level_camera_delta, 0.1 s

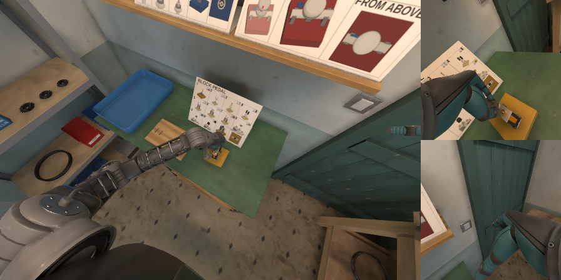R 415 233 134, 0 82 57, 100 0 -1, 96, tips 15 -12 123, 21 106 124, 4 106 125, -13 107 122. L 39 701 300, 1 100 0, -83 1 -55, 10, tips 15 -29 124, 15 -65 126, 6 -43 74, -10 -40 66. Base. Head 31 64. Camera 846, 0 90 44, 100 0 0

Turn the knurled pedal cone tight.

L500500500500500500497t500497500i501504499m500500500r500500499
